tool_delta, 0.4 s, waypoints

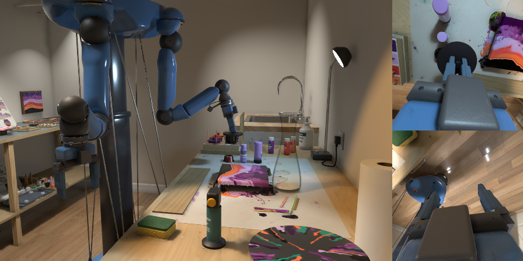R -331 294 842, 0 100 0, -60 0 -80, 94. L 187 241 1570, 25 97 -6, -19 -1 -98, 16. Base. Camera 426, 0 15 99, 100 1 0

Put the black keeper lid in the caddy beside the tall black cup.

R500500500 L472355485511500462484 B500500500
